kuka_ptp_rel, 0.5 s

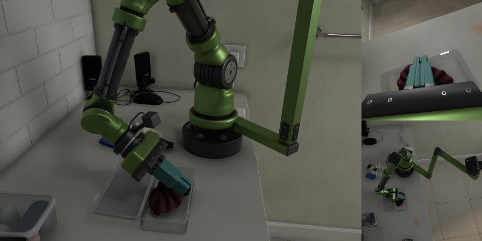R joints -15 35 -14 125 28 86 -10, 230 159 49, -47 66 -59, 81 58 0, 3. Camera 557 575 436, -56 -72 -42, -79 61 1

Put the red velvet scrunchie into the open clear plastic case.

PTP_REL {A1 0.84, A2 3.38, A3 0.38, A4 -1.09, A5 1.31, A6 -1.34, A7 -1.71}
GRIP(0.0)
